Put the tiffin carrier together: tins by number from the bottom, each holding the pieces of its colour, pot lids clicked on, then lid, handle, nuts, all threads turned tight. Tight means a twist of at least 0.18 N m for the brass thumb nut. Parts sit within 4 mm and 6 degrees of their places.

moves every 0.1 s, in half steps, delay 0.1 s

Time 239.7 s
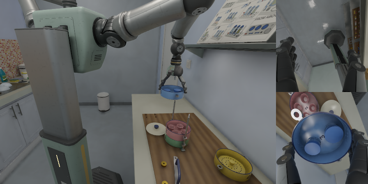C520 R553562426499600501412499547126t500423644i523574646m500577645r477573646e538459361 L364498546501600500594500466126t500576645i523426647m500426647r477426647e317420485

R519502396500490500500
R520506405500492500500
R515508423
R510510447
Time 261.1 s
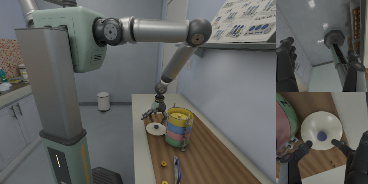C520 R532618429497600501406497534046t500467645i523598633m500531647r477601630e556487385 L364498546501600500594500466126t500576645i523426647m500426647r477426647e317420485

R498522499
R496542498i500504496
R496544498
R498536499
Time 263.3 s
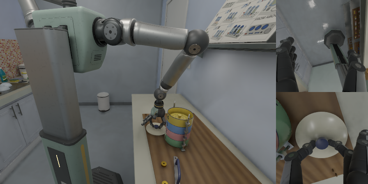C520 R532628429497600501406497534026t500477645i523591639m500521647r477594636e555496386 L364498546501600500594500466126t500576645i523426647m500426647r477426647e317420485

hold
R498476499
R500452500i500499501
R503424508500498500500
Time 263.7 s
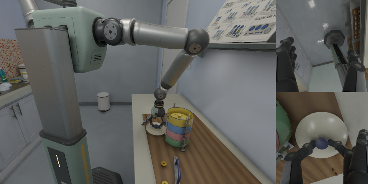C520 R532624429497600501406497535026t500477645i523590639m500521647r477586642e556491385 L364498546501600500594500466126t500576645i523426647m500426647r477426647e317420485

R506406516
R507398517
R506394519500498500500
R506396516500496500500
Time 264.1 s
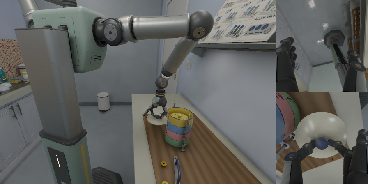C520 R533604433497600501406497534026t500477645i523589640m500521646r477586642e555474384 L364498546501600500594500466126t500576645i523426647m500426647r477426647e317420485

R505398513500496500500
R505394512500496500500e472430480
R505398507500494500500e468434480
R504416502500492500500
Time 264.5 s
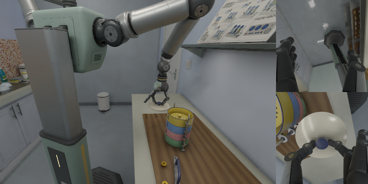C520 R535584436497600501405497531026t500477645i523589640m500521646r477586642e550461382 L364498546501600500594500466126t500576645i523426647m500426647r477426647e317420485

R506430496500492500500
R511450487
R519468476
R530480457499502502500
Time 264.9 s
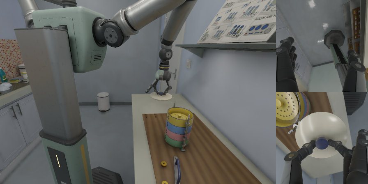C520 R537568435497600501404497527026t500477645i523589640m500521646r477586642e541446376 L363498546501600500594499466126t500576645i523426647m500426647r477426647e317420485

R541486440500506500500
R548494423500510500500
R553498414500510500500
R556502412500510500500
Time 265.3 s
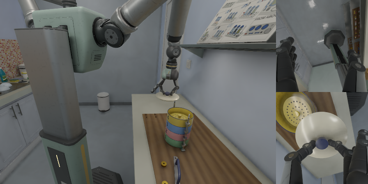C520 R545566423496600501405496531026t500477645i523589640m500521646r477586642e534440371 L364498546501600500594499466126t500576645i523426647m500426647r477426647e317420485

R554506417498510499500
R543510434499506497500
R528510456
R511506477500502500500
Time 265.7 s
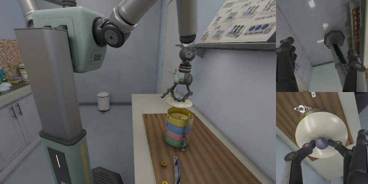C520 R557568405497600501407497537026t500477645i523589640m500521646r477586642e529437366 L364498546501600500594499466126t500576645i523426647m500426647r477426647e317420485

hold
hold
hold
hold
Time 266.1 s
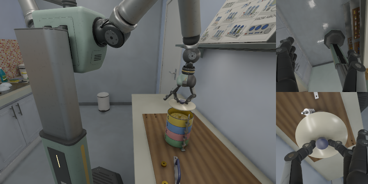C520 R559568403497600502407496538026t500477645i523589640m500521646r477586642e529437366 L364498546501600500594500466126t500576645i523426647m500426647r477426647e317420485

hold
R498522499499500497500
R500546500
R500552500
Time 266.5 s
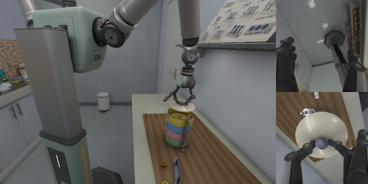C520 R558572403498600501407497538026t500477645i523589640m500521646r477586642e530438366 L363498546501600500594499466126t500576645i523426647m500426647r477426647e317420485

R500544500
R496532498
R496520498
R496508498
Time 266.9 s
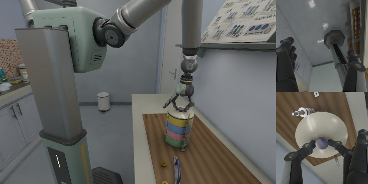C520 R559581403498600501407497537026t500477645i523589640m500521646r477586642e536445368 L364498546501600500594500466126t500576645i523426647m500426647r477426647e317420485

hold
hold
hold
Rt500510497m500485495r500502499
R498496499t500503499m500495499r500501500
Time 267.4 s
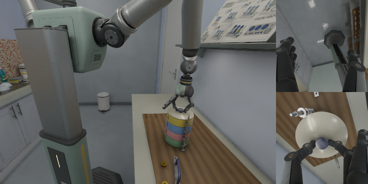C520 R559582403498600501407498538026t500477645i523589640m500521646r477586642e537446368 L364498546501600500594499466126t500576645i523426647m500426647r477426647e317420485

Rt500499500m500501500
Rr500499500
Rt500499500
R498494499t500499500m500500499
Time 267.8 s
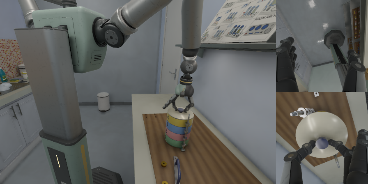C520 R559581404498600501407498537029t500476645i523589640m500523647r477584643e537446368 L364498546501600500594500466126t500576645i523426647m500426647r477426647e317420485

R498480499t500497500i500501499m500503500r500504497
R497466496t500494500i500505496m500505500r500506496
R491464491t500495500i500508494r500512492
R482472482500502500500t500498500i500510492r500518488
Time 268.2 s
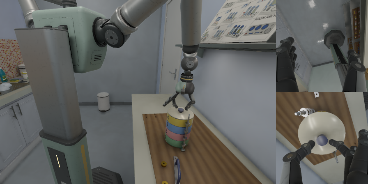C520 R558576403498600501407498538037t500471645i523593637m500527647r477583644e533442367 L364498546501600500594500466126t500576645i523426647m500426647r477426647e317420485

R465488463500506500500i500509493m500501500r500515489
R449506444500508500500i500506495
R447520432502508501500i500504497r500505496
R452532425r500505496
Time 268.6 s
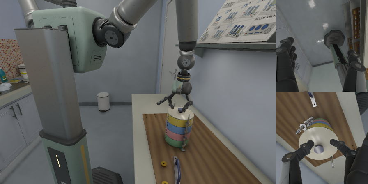C520 R550576394498600501409497542039t500471645i523601630m500528647r477594637e528438364 L364498546501600500594500466126t500576645i523426647m500426647r477426647e317420485

R465544421499498502500i500502498
R479554419501492503500i500501499e509530482
R490562420501488503500r500504497e517540484
R492564416499486502500r500504497e522546486
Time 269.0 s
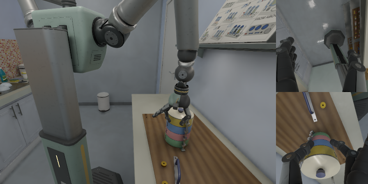C520 R544588374496600502408495538039t500471645i523602629m500528647r477597634e528444359 L363498546501600500594499466126t500576645i523426647m500426647r477426647e317420486

R494562417499486502500r500504497
R494562417502486501500r500504496
R493562419500486500500
R492558425500486500500
